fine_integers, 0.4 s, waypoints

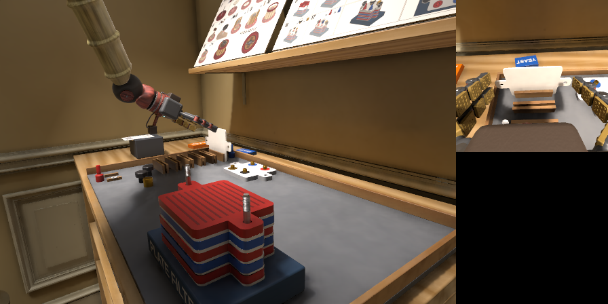R 643 572 124, 85 13 -50, 16 -99 0, 132. Camera 350 -313 252, 38 90 -23, 92 -39 -4
64330,57194,12365,-26524,-2097,-15228,13200

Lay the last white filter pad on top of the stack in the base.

68324,57701,10231,-26536,-2122,-15222,13200
